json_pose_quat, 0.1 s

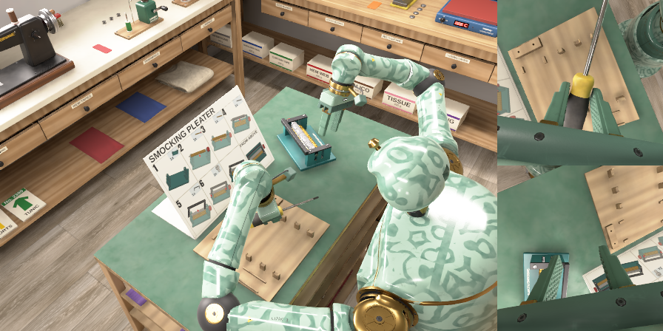R 411 -300 241, 6 30 -95, 29 91 30, 50. L 433 19 188, -6 -37 -93, -70 67 -22, 28. Base. Camera 107 659 1097, 37 -60 -71, -87 -49 -4
{"right": {"position": [0.411, -0.300, 0.241], "rotation": [0.005, 0.148, 0.977, 0.153], "gripper": 0.050}, "left": {"position": [0.433, 0.019, 0.188], "rotation": [0.099, 0.370, -0.910, 0.161], "gripper": 0.028}, "base": [0.000, 0.000, 0.000]}

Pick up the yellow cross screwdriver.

{"right": {"position": [0.405, -0.283, 0.260], "rotation": [0.046, -0.083, 0.980, 0.176]}, "left": {"position": [0.424, -0.005, 0.209], "rotation": [0.070, 0.143, -0.963, 0.218], "gripper": 0.000}}
